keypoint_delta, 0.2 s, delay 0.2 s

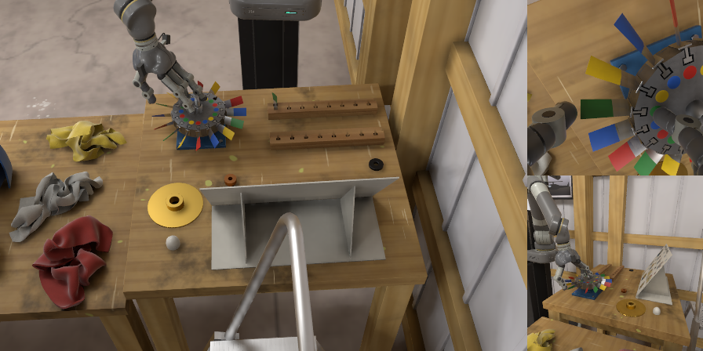R -302 1118 1201, 14 98 -12, 92 -18 -35, 79, tips 0 -52 176, 30 99 175, 0 51 178, -30 94 176. Base. Camera 1217, -2 77 63, 100 3 0

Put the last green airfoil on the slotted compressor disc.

R500486500496500502504498499t500500500i500522485m500500500r500523486
